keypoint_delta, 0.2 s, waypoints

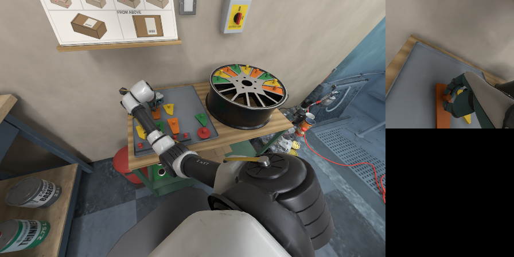R -191 535 546, 0 100 0, 10 0 100, 13, tips 15 32 124, 24 61 125, 6 60 125, -10 40 66, -22 39 59. Base. Head -40 49. Camera 1371, 4 80 60, 100 -6 0

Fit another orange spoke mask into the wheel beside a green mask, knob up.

R500504500500500504500500496t500499500i499499500m500497500r500500500l500500499 B501499500 E500500
